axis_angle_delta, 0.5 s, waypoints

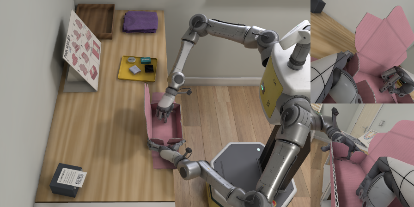R 599 -31 795, 9 33 -94, 56 76 33, 0, tips 22 47 87, 20 44 132, 7 47 80, -11 44 72. L 586 91 812, -12 -96 -26, -99 10 8, 104, tips 7 29 125, 24 -147 108, 6 -143 112, -11 -32 81. Base. Camera 727 1115 2292, -4 -65 -76, -100 3 3

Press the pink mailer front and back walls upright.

right position: 0.1 0.0 -1.5; rotation: -0.46 0.82 -0.35 0.4; thumb: 0.0 0.0 0.0; index: -0.4 0.8 0.3; middle: 0.0 0.0 0.0; ring: 0.0 0.0 0.0
left position: -0.6 -0.4 0.0; rotation: -0.69 0.48 0.54 1.9; thumb: 0.1 -0.4 0.2; index: 0.0 0.2 0.1; middle: 0.0 0.0 0.0; ring: 0.1 0.0 0.0
base: 0.0 0.0 0.0
